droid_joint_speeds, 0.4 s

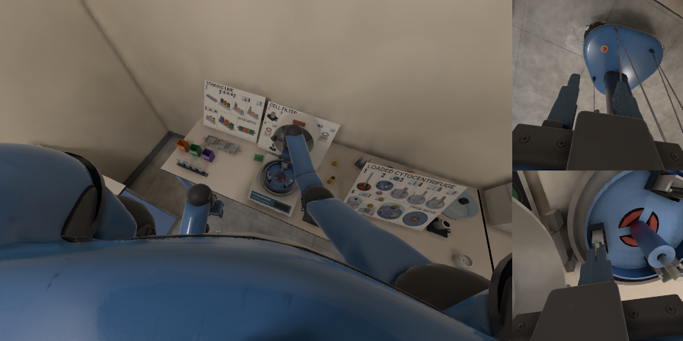R joints -18 34 55 0 -89 120, 599 -46 162, -1 -1 -100, -98 20 1, 0. L joints 3 -31 139 0 -108 1, 236 223 221, 0 0 -100, 6 -100 0, 44. Torso joints 828. Base. Camera 93 13 954, 46 10 -88, 20 -98 0

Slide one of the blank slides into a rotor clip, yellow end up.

[0.00, 0.00, 0.00, 0.00, 0.00, 0.00, 0.84, 0.00, 0.00, 0.00, 0.00, 0.00, 0.00, 0.53, 0.000, 0.000, 0.000, 0.000]
